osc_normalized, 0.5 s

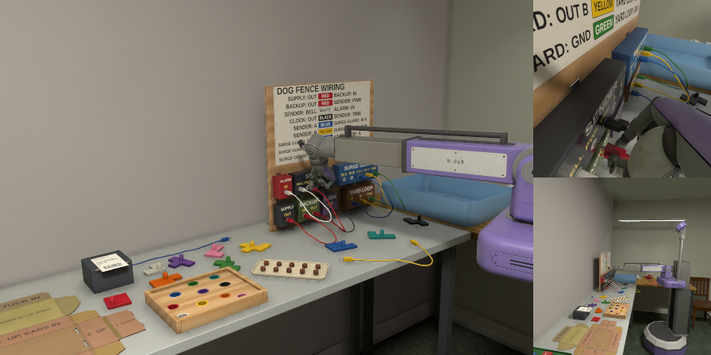R 841 -165 170, 51 0 -86, -26 -95 -15, 0, tips 16 37 122, 16 61 122, 7 32 72, -8 29 65, -17 30 57. Base. Camera -171 1315 626, 63 -75 -22, -77 -64 -3

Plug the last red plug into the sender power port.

[0.051, -0.011, -0.002, -0.003, 0.005, -0.043, 1.00, 0.000, 0.000, 0.000, 0.000, 0.000, 0.000, 0.000, 0.000, 0.000, 0.000, 0.000, 0.000, 0.000, 0.000, 0.000, 0.000, 0.000, 0.000]
